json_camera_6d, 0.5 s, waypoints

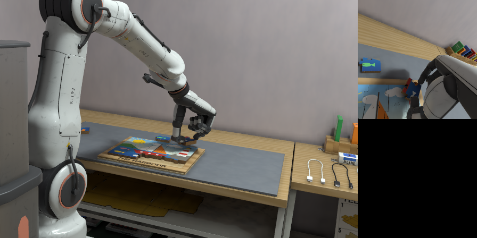R 35 76 1311, -7 96 26, 76 -12 64, 23, tips 24 37 155, 24 98 157, 9 64 89, -14 61 80, -31 59 72. Base. Camera 434, 8 -97 -24
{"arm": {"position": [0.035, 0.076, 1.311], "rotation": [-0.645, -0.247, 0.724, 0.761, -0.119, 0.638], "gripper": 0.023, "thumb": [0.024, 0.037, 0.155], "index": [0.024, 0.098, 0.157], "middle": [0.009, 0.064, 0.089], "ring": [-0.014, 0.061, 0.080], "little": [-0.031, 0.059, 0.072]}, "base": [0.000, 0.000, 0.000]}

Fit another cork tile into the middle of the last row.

{"arm": {"position": [-0.043, 0.086, 1.249], "rotation": [-0.129, -0.264, 0.956, 0.990, 0.026, 0.141], "gripper": 0.007, "thumb": [0.025, 0.050, 0.150], "index": [0.026, 0.084, 0.152], "middle": [0.009, 0.064, 0.089], "ring": [-0.014, 0.061, 0.079], "little": [-0.030, 0.059, 0.073]}, "base": [0.000, -0.001, 0.000]}
